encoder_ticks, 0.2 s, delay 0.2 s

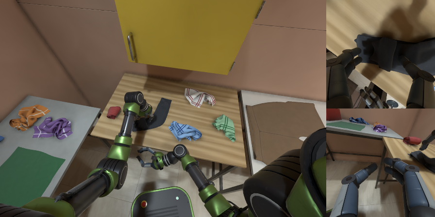R joints -18 -17 95 72 -80 -13, 367 80 800, 48 85 -21, 87 -42 26, 14, tips 0 -16 145, 12 15 147, -12 15 147. L joints -18 21 83 22 -92 121, 570 55 816, -5 26 -96, 17 -95 -26, 83, tips 0 49 145, 12 -51 147, -12 -50 147. Torso joints 600. Base. Head -9 54. Camera 105 -11 1595, 57 -9 -81, -15 -99 0
1838,1854,3133,2873,1138,1900,14,0,-16,145,12,15,147,-12,15,147,1846,2288,2990,2296,1003,3423,83,0,49,145,12,-51,147,-12,-50,147,600,0,0,2048,1949,2668

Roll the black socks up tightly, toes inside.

1838,1854,3133,2873,1137,1900,14,0,-17,146,12,15,147,-12,15,147,1828,2300,2972,2274,1005,3435,69,0,43,145,12,-43,147,-12,-42,147,600,0,0,2048,1949,2667
